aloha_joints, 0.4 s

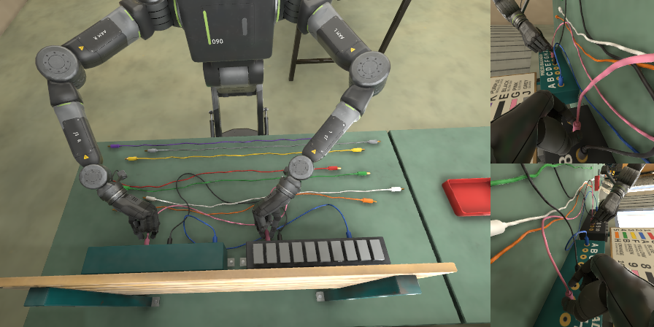R joints 89 47 -122 70 3 23 24, 631 -277 61, 72 1 -69, -1 100 1, 9, tips 15 30 124, 15 64 125, 6 43 74, -10 41 66, -21 39 60. L joints 83 30 -114 76 7 -5 21, 645 83 61, 78 1 -62, -3 100 -2, 1, tips 16 -35 124, 17 -57 126, 7 -45 63, -10 -43 56, -22 -41 51. Torso joints 327. Base. Camera 832 32 809, -50 -1 -87, 4 100 -3
[1.451, 0.520, -1.986, 1.330, 0.120, -0.081, 0.374, 0.01, 0.016, -0.035, 0.124, 0.017, -0.057, 0.126, 0.007, -0.045, 0.063, -0.010, -0.043, 0.056, -0.022, -0.041, 0.051, 1.545, 0.824, -2.133, 1.217, 0.047, 0.395, 0.422, 0.10, 0.015, 0.030, 0.124, 0.015, 0.064, 0.125, 0.006, 0.043, 0.074, -0.010, 0.041, 0.066, -0.021, 0.039, 0.060, 0.327, 0.000, 0.000, 0.000]

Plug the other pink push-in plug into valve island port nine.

[1.463, 0.510, -2.009, 1.292, 0.123, -0.010, 0.373, 0.00, 0.019, -0.058, 0.115, 0.020, -0.034, 0.115, 0.007, -0.044, 0.063, -0.010, -0.042, 0.056, -0.021, -0.041, 0.051, 1.545, 0.823, -2.133, 1.216, 0.047, 0.396, 0.422, 0.10, 0.015, 0.029, 0.124, 0.015, 0.064, 0.125, 0.006, 0.043, 0.074, -0.010, 0.041, 0.066, -0.021, 0.039, 0.060, 0.327, 0.000, 0.000, 0.000]
